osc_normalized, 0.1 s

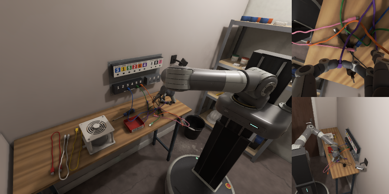R 100 -478 899, -13 -8 -99, 41 -91 2, 9, tips 0 -18 157, 30 99 175, 0 14 159, -30 100 175. Base. Camera 845 128 1562, -55 -63 -55, -78 62 7

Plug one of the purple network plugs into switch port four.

[0.085, -0.009, 0.116, -0.020, -0.021, 0.167, 1.00, 0.000, 0.006, -0.006, 0.000, 0.000, 0.000, 0.000, -0.018, -0.012, 0.000, 0.007, -0.007, 0.000, 0.000, 0.000]
